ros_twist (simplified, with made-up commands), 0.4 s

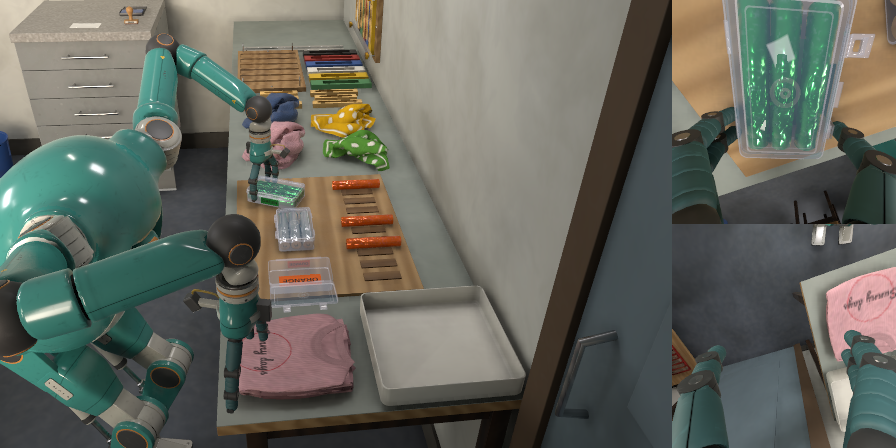R 475 -380 221, 0 0 -100, 0 100 0, 126, tips 0 -75 146, 12 74 147, -12 74 147. L 293 463 42, 1 -2 -100, -19 -98 2, 100, tips 0 60 145, 12 -57 146, -12 -56 146. Base. Camera 695 -1035 933, -10 83 -55, 99 14 2

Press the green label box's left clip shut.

right_twist: {linear: {x: 0.000, y: 0.000, z: 0.000}, angular: {x: 0.00, y: 0.00, z: 0.00}}
right_gripper: {position: 0.126}
right_thumb: {thumb_x: 0.000, thumb_y: 0.000, thumb_z: 0.000}
right_index: {index_x: 0.000, index_y: 0.000, index_z: 0.000}
right_middle: {middle_x: 0.000, middle_y: 0.000, middle_z: 0.000}
left_twist: {linear: {x: 0.000, y: 0.001, z: -0.001}, angular: {x: 0.00, y: 0.00, z: 0.00}}
left_gripper: {position: 0.093}
left_thumb: {thumb_x: 0.000, thumb_y: 0.003, thumb_z: -0.001}
left_index: {index_x: 0.000, index_y: 0.017, index_z: 0.000}
left_middle: {middle_x: 0.000, middle_y: 0.007, middle_z: 0.003}
cmd_vel: {linear: {x: 0.000, y: 0.000}, angular: {z: 0.000}}
